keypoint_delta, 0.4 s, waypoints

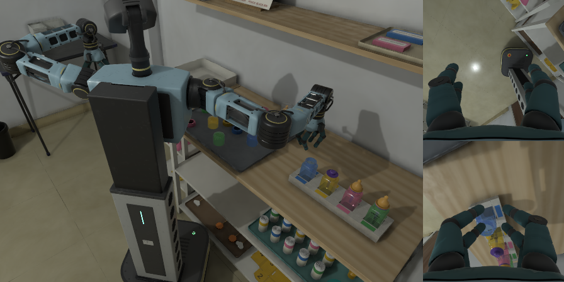R 395 736 909, 1 100 -1, 93 0 36, 29, tips 19 -22 131, 19 23 131, -19 22 131, -19 -23 131. L -525 603 1243, 0 100 0, 99 0 -17, 112, tips 19 66 131, 19 -66 131, -19 -66 131, -19 66 131. Base. Camera 893, 0 62 78, 100 0 0

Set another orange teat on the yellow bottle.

R418540638490501516506501489t500500501i500500500m500501500r500500500 L500500500 B500500500
